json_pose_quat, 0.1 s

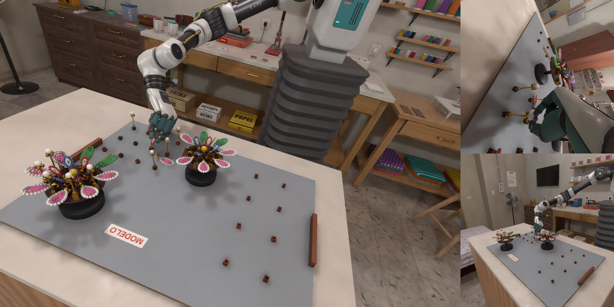R 437 -560 51, 42 -27 -87, 53 85 0, 3, tips 16 33 124, 16 57 125, 6 44 70, -10 40 62, -21 39 57. Base. Camera 1015 -361 475, -80 5 -60, -7 98 16
{"arm": {"position": [0.437, -0.560, 0.051], "rotation": [0.245, 0.267, 0.929, -0.073], "gripper": 0.003, "thumb": [0.016, 0.033, 0.124], "index": [0.016, 0.057, 0.125], "middle": [0.006, 0.044, 0.070], "ring": [-0.010, 0.040, 0.062], "little": [-0.021, 0.039, 0.057]}, "base": [0.000, 0.000, 0.000]}

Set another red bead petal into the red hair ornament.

{"arm": {"position": [0.438, -0.560, 0.052], "rotation": [0.246, 0.267, 0.929, -0.073], "gripper": 0.004, "thumb": [0.016, 0.031, 0.124], "index": [0.016, 0.059, 0.125], "little": [-0.021, 0.039, 0.058]}}
